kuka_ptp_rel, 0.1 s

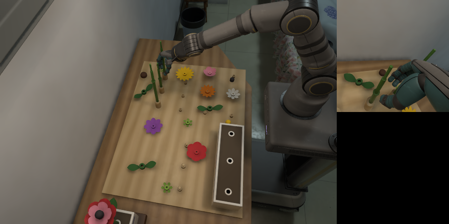R joints 3 26 -1 98 -40 21 85, 607 -53 146, 25 22 -94, 66 -75 0, 29, tips 13 19 104, 18 61 105, 3 60 105. Torso joints 573. Base. Camera 411 587 878, 16 -51 -85, -98 -18 -7

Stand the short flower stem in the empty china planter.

PTP_REL {A1 -1.44, A2 1.71, A3 -1.42, A4 -0.40, A5 -1.09, A6 -1.10, A7 2.04}
GRIP(29.8)
